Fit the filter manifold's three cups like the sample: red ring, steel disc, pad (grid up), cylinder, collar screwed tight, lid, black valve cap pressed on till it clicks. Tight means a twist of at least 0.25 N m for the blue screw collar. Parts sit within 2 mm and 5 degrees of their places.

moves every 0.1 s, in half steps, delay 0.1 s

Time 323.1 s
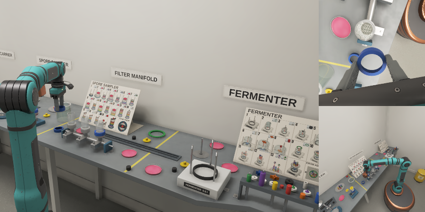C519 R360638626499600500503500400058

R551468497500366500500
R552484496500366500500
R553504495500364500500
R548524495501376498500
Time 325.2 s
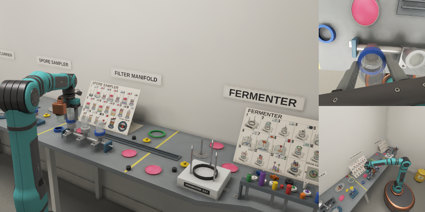C519 R374657625500600499597500477058

R500514498502546500500
R500506498502590500500
R499502498502626499500
R499502498501642502500
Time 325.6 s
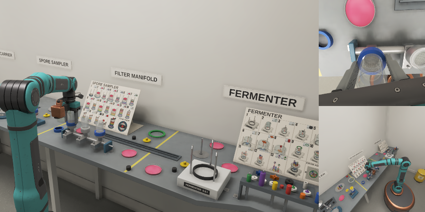C519 R374660625500600500591500460058

R499502498501646502500
R499502499501648501500
R499502497500648500500
R499502497502648501500
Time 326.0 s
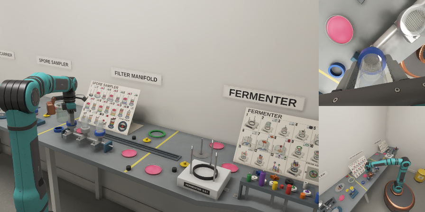C519 R374660625500600499536499407058

R498502498502648500500
R500502498502648500500
R500502498500650500500
R499502498500650500500
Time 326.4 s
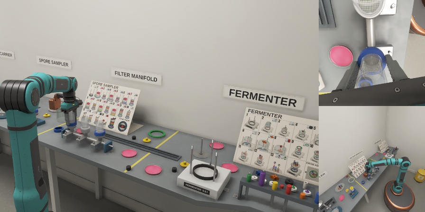C519 R374661625500600500457500410058

R499502498500650500500
R500502497501648498500
R499502497501648498500
R499502497500648500500
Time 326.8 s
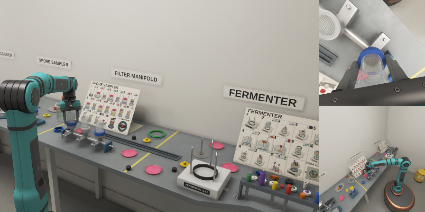C519 R374661625500600500405500470058

R498502498500648500500
R498502496500648500500
R499502496500648500500
R498502496500650500500
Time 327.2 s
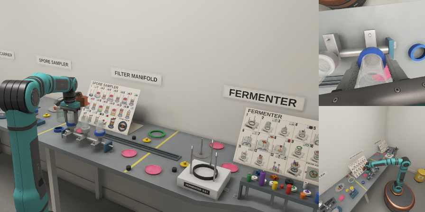C519 R374661625500600500412500548058

R497502497500650500500
R498502496500650500500
R499502497500648500500
R499502498500648500500
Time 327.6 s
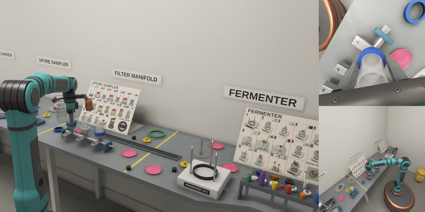C519 R374661625500600500475500597058

R498502498500648500500
R498502498500648500500
R497502499500648500500
R499502498500648500500
